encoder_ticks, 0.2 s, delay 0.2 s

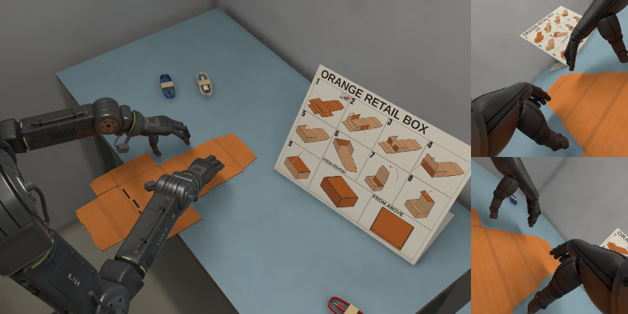R joints 8 11 -32 91 11 -36 2, 512 -23 843, 28 15 -95, 82 48 32, 81, tips 12 -9 104, 18 89 104, 3 90 105, -11 90 102, -24 88 86. L joints 0 14 -19 97 14 -39 1, 509 117 846, 27 -12 -96, -90 31 -29, 70, tips 13 1 104, 18 -81 106, 3 -82 105, -10 -82 102, -24 -81 89. Torso joints 840. Base. Camera 94 -737 1878, 39 53 -75, 81 -59 0
2137,2177,1682,3079,2177,1642,2072,81,12,-9,104,18,89,104,3,90,105,-11,90,102,-24,88,86,2052,2203,1833,3153,2202,1608,2060,70,13,1,104,18,-81,106,3,-82,105,-10,-82,102,-24,-81,89,840,0,0,2048

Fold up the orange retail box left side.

2227,2292,1553,3102,2412,1553,1947,81,12,-10,104,18,89,104,3,90,105,-11,90,102,-24,88,86,2008,2205,1867,3294,2218,1319,2154,67,13,0,104,18,-80,106,3,-79,105,-10,-80,102,-24,-80,90,840,0,0,2048
